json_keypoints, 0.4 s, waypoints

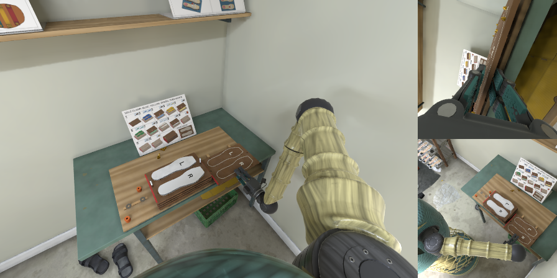R 595 -455 31, 99 10 0, 0 0 -100, 20. Base. Camera 126 -37 844, 67 -32 -67, -43 -90 0
{"arm": {"points": [475.5, -467.3, 30.6, 594.8, -454.8, 50.6, 594.8, -454.7, 10.6]}, "base": [0.0, 0.0, 0.000]}

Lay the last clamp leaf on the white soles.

{"arm": {"points": [485.5, -465.9, 31.2, 604.9, -453.4, 51.0, 604.8, -453.4, 11.1]}, "base": [-0.1, 0.0, 0.000]}
